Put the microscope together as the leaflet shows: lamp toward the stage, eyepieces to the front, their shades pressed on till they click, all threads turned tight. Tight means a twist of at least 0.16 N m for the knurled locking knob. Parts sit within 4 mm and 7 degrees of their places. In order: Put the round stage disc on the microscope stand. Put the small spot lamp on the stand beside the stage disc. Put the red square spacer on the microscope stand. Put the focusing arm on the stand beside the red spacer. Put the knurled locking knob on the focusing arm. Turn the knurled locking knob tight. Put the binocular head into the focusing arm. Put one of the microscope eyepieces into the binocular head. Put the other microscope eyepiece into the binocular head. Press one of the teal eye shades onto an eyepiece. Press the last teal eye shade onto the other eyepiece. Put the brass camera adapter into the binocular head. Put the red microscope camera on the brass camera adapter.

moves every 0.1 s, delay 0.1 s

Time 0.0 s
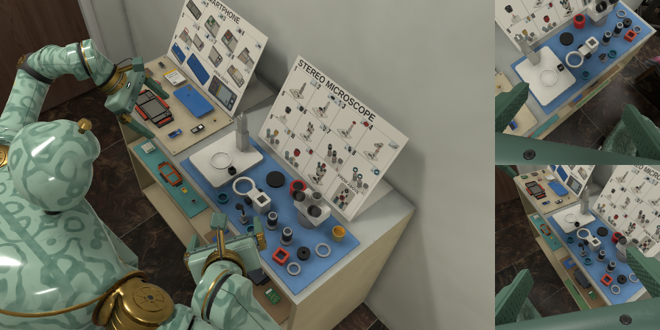C553 R489688353499558582595475519110e523718291 L444703440561579498480513403110e362698477

hold
R499497499e499499495 L499497499
R499492499e494492486 L499492499e498492498
R498486498e490485480 L499485498e497486496
R498480497501500499500e489480479 L498479498e496480494
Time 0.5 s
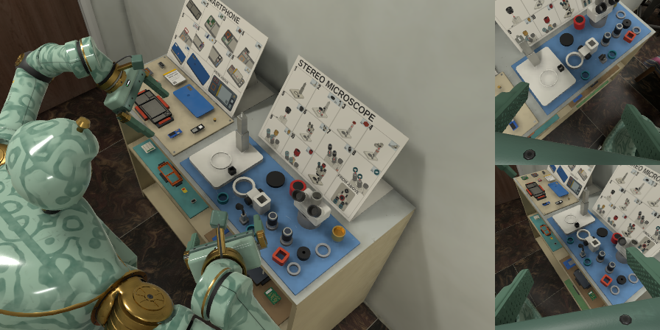C553 R488685353499558582595475519110e521714286 L444699440561579498480513403110e361694476

R499475498e489474479 L498475499501500499500e496477494
R500474500e490471480 L499474500e497477494
R499477500e491474484 L500477500e498478494
R499481499e493479490 L500481499e498481495
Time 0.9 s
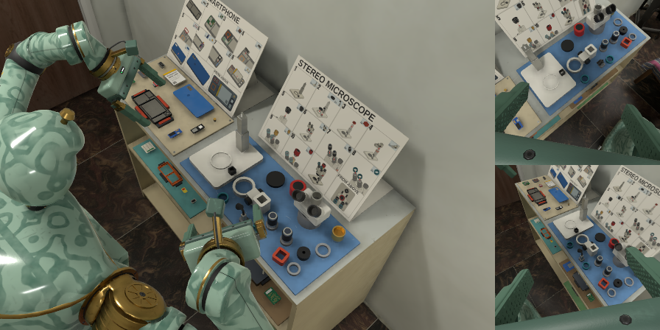C553 R488675353499557582595474519110e517703277 L444688440562579499480514403110e359684473

R500484499e494483493 L500484500e498484495
R500482500e494481492 L500483500e498483495
R500481500e493479492 L499481500e497482495
R500480500e493478491 L499480499e498481495
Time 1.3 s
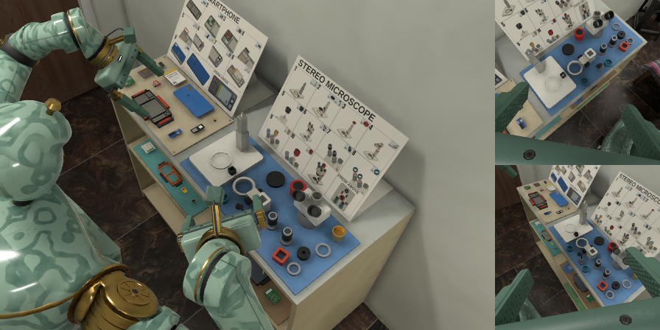C553 R488667353499557582595475519110e514694274 L444681440562579499480514403110e358677471

R500479500e494477491 L500480500e498480495
R500481500e494478492 L500481500e498481496
R500484500e495481493 L500483500e499484496
R500486500e496484495 L500486500500500500500e499486496
